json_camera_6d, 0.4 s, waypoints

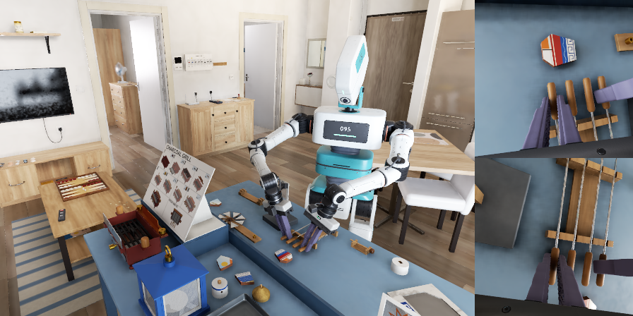R 213 330 1291, 33 91 25, 58 1 -81, 13. L 276 357 1215, -33 87 37, -59 -50 64, 13. Base. Camera 780, -1 -94 -34
{"right": {"position": [0.213, 0.330, 1.291], "rotation": [0.742, -0.413, 0.529, 0.583, 0.008, -0.812], "gripper": 0.013}, "left": {"position": [0.276, 0.357, 1.215], "rotation": [-0.736, 0.007, -0.677, -0.588, -0.501, 0.635], "gripper": 0.013}, "base": [0.000, 0.000, 0.000]}

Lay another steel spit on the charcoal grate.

{"right": {"position": [0.213, 0.236, 1.264], "rotation": [0.850, -0.369, 0.377, 0.424, 0.055, -0.904], "gripper": 0.000}, "left": {"position": [0.304, 0.252, 1.178], "rotation": [-0.709, -0.007, -0.705, -0.622, -0.466, 0.630], "gripper": 0.000}, "base": [0.000, 0.000, 0.000]}
